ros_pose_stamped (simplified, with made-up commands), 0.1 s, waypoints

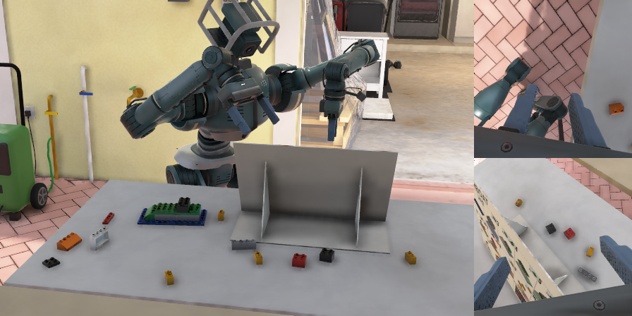R 568 -303 325, 68 17 -71, 25 -97 0, 110. L 388 139 173, 0 -1 -100, 61 -80 0, 40. Base. Camera 1703 -1199 737, -76 56 -33, 59 81 1
right_pose: {position: {x: 0.5679, y: -0.3025, z: 0.3254}, orientation: {x: -0.919, y: -0.114, z: -0.375, w: 0.048}}
right_gripper: {position: 0.1099}
left_pose: {position: {x: 0.3881, y: 0.1391, z: 0.1728}, orientation: {x: 0.947, y: 0.320, z: -0.002, w: 0.002}}
left_gripper: {position: 0.0395}
base: {forward: 0.0000, left: 0.0000, turn_left: 0.000}

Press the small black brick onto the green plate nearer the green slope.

right_pose: {position: {x: 0.5672, y: -0.3028, z: 0.3244}, orientation: {x: -0.919, y: -0.115, z: -0.375, w: 0.047}}
left_pose: {position: {x: 0.3890, y: 0.1379, z: 0.1733}, orientation: {x: 0.948, y: 0.320, z: -0.003, w: 0.001}}
base: {forward: -0.0061, left: -0.0216, turn_left: 0.086}
